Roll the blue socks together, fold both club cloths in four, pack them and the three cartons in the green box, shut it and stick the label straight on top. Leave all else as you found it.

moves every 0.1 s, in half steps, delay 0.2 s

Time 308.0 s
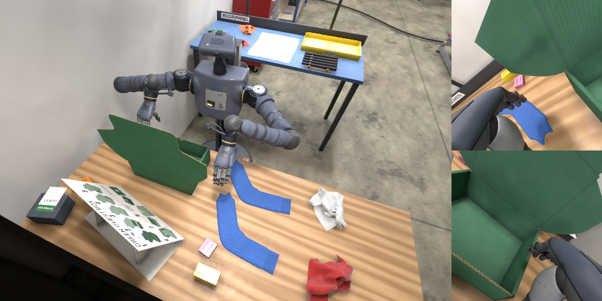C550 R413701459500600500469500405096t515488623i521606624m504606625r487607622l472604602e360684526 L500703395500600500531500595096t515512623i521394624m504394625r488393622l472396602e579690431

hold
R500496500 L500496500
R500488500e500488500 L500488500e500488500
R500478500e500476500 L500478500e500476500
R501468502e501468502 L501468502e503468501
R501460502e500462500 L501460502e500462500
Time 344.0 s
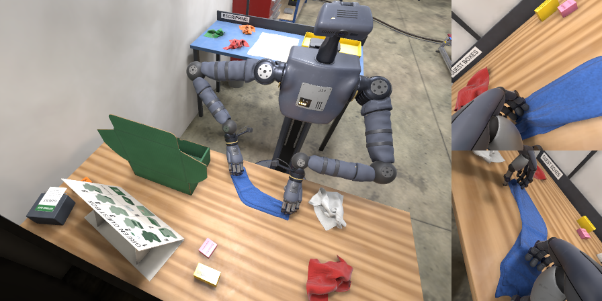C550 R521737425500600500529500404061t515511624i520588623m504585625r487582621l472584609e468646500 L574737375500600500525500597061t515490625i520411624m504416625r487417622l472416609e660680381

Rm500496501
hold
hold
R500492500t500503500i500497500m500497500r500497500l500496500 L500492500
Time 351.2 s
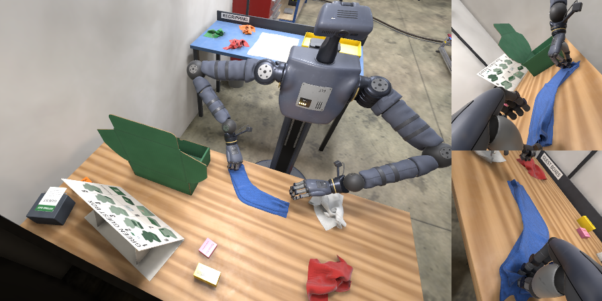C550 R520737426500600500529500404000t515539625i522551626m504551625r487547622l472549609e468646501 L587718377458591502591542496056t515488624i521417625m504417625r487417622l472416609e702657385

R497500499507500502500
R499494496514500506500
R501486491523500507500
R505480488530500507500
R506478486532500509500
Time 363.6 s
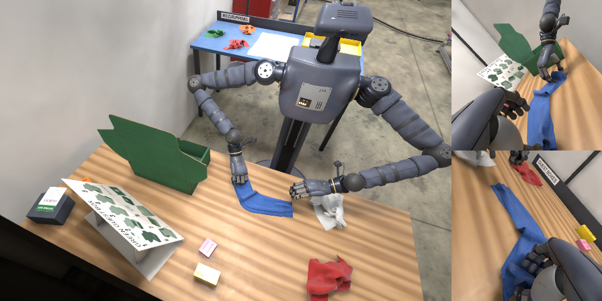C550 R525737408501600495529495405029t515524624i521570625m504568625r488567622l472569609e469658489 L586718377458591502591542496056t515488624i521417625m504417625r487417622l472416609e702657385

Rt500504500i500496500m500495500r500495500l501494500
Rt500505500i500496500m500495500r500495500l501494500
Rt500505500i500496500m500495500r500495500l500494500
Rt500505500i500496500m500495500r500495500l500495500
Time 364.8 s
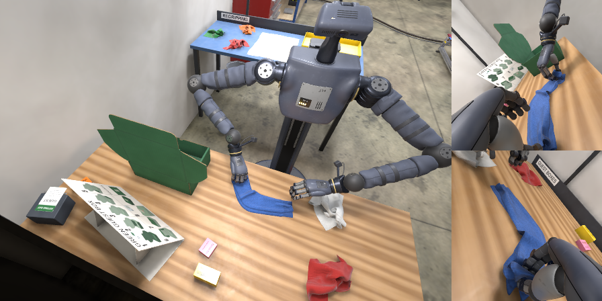C550 R525737408501600495529495405003t515537625i521557626m504553626r487549622l472549610e469658489 L587718377458591502590542496056t515488624i521417625m504417625r487417622l472416609e702657385

Rt500504499i500494499
Ri500493499
Rt501518494i500491497m500495498
Rt503532486i499485493m501492496
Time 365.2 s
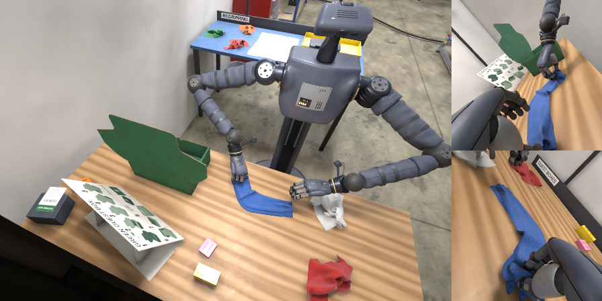C550 R525737408501600495529494405002t515537626i521554626m504554626r487547622l472549610e469658489 L587718377458591502591542496056t515488624i521417625m504417625r487417622l472416609e702657385

Rt505542478i498480489m501488494
hold
hold
Rt504539479
hold
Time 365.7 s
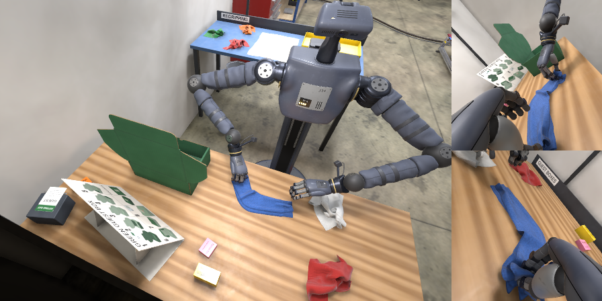C550 R525737408501600495529495405000t516539625i522555626m504554626r487547622l472549610e469658489 L587718377458591502591542496056t515488624i521417625m504417625r487417622l472416609e702657385

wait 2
R497502505
R497498509504500501500
R495492512509500501500
R494486514509500503500
R493486519509500503500
R495490523509500503500
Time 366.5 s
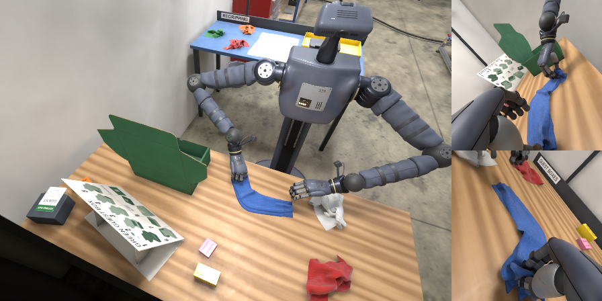C550 R525736410500600499529499404000t516539625i522555626m504554626r487547622l472549610e469655490 L586718377458591502591542496056t515488624i521417625m504417625r487417622l472416609e702657385

R493492523509500503500
R493494523509500501500
R493492519511500503500
R495490512516500505500
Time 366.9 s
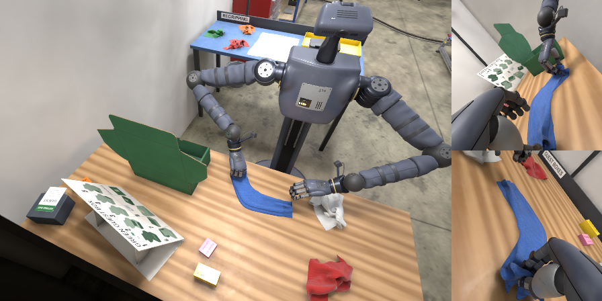C550 R523734415498600505529505405000t516539625i522554626m504554626r487547622l472549610e468653492 L586718377458591502591542496056t515488624i521417625m504417625r487417622l472416609e702657385

R500486500521500508500
R506482486526500508500e499512446
R506484479530500509500e500516435
R505488477530500509500
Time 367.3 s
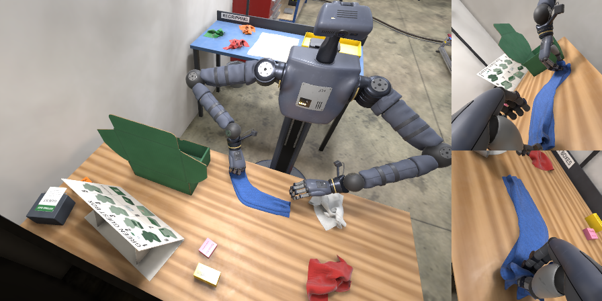C550 R522731418494598519529520406000t516539625i522554626m504554626r487547622l472548610e468653486 L586718377458591502591542496056t515488624i521417625m504417625r487417622l472416609e702657385

R509494476530500509500
R508496474528500510500
R508498474528500510500
R508502474530500507500
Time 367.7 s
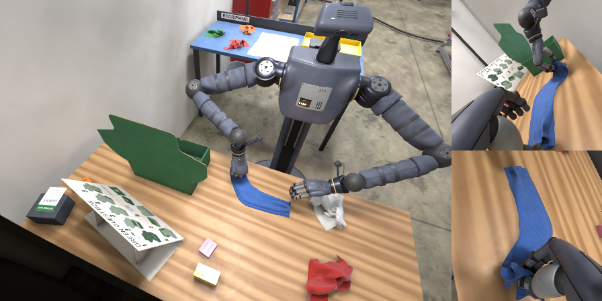C550 R524728413487590541526543414000t516539625i522554626m504554626r488547622l472549610e470658470 L586718377458591502591542496056t515488624i521417625m504417625r487417622l472416609e702657385

R508506474528500508500
R508510472526500508500
R508514474526500508500
R509514476526500508500
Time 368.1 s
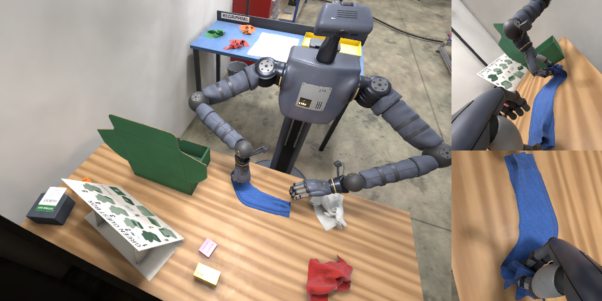C550 R525729408482578559523562425000t516539625i522554626m504554626r488547622l472549610e476662455 L586718377458591502591542496056t515488624i521417625m504417625r487417622l472416609e702657385

R506512479521498508500i498479490
R504508486514498506500
R502502493
R501500497
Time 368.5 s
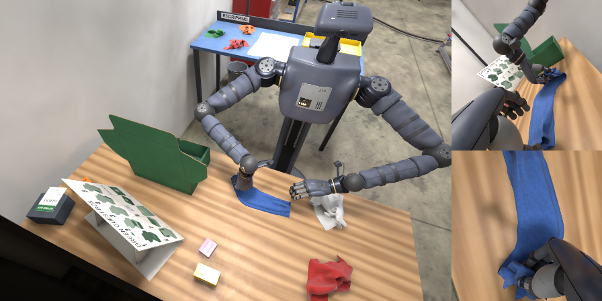C550 R526731404478565572519576438000t515539625i521554626m504554626r488547622l472549610e483665444 L587718377458591502591542496056t515488624i521417625m504417625r487417622l472416609e702657385

hold
hold
R502502493496500499500
R504502486493500498500
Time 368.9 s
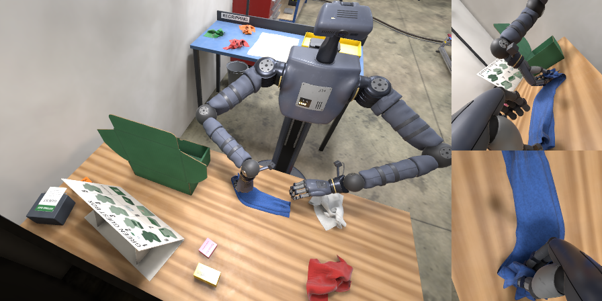C550 R527731403477564573519577439000t515539625i520554626m504553626r488547622l472549610e483665443 L586718377458591502591542496056t515488624i521417625m504417625r487417622l472416609e702657385

R505502484492500496500
R506502486492500496500
hold
R501500497498500501500
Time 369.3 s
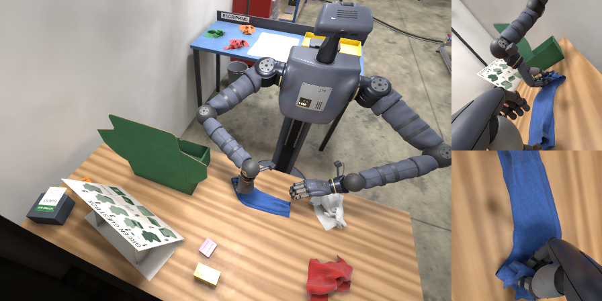C550 R528732400478568570520573435000t515539625i520554626m504553626r488547622l472549610e483665443 L586718377458591502591542496056t515488624i521417625m504417625r487417622l472416609e702657385

hold
hold
Rt502522490
Rt496486500
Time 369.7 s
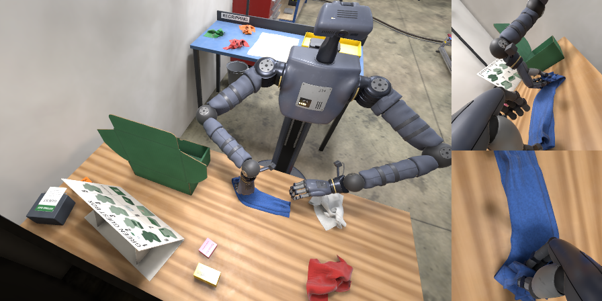C550 R528732399478569569521572434000t515539625i520554626m504553626r488547622l472549610e483665443 L586718377458591502591542496056t515488624i521417625m504417625r487417622l472416609e702657385

hold
Rt496485499
Rt498489498
Rt499493499
hold
